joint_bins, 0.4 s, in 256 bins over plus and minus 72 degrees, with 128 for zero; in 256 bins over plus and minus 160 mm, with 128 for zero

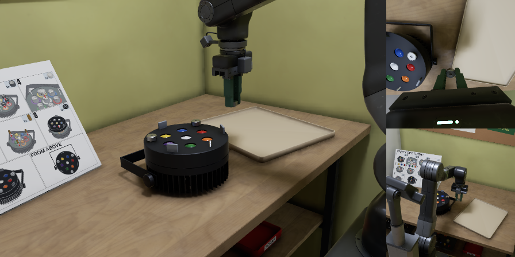R joints 1 23 88 0 69 -3, 502 -70 150, 0 0 -100, 4 -100 0, 22. Torso joints 401. Base. Camera -49 677 414, 64 -69 -34, -74 -67 -4

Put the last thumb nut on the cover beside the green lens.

111 120 135 127 129 116 0 128 128 128 128
